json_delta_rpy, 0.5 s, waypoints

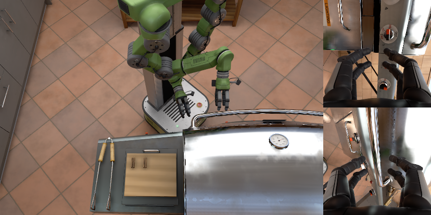R 428 -104 998, 50 -50 -70, 49 -50 71, 52, tips 18 -34 147, 18 34 147, -18 34 147, -18 -34 147. L 265 -183 765, 86 -51 0, 1 0 100, 28, tips 19 22 146, 18 -22 147, -18 -22 146, -18 21 147. Base. Camera 704 -722 2318, -33 27 -90, 70 71 -4

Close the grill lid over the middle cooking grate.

{"right": {"position": {"x": 11.6, "y": 59.0, "z": 31.8}, "rotation": {"roll": 0.1, "pitch": 0.2, "yaw": 0.0}, "thumb": {"thumb_x": 0.0, "thumb_y": 0.1, "thumb_z": -0.1}, "index": {"index_x": 0.0, "index_y": -0.5, "index_z": 0.0}, "middle": {"middle_x": 0.0, "middle_y": 0.1, "middle_z": -0.1}, "ring": {"ring_x": 0.0, "ring_y": -0.8, "ring_z": -0.1}}, "left": {"position": {"x": 0.4, "y": 0.2, "z": 0.0}, "thumb": {"thumb_x": 0.0, "thumb_y": 0.8, "thumb_z": -0.2}, "index": {"index_x": 0.0, "index_y": 0.4, "index_z": 0.1}, "middle": {"middle_x": 0.0, "middle_y": 0.4, "middle_z": -0.1}, "ring": {"ring_x": 0.0, "ring_y": -0.5, "ring_z": -0.6}}}
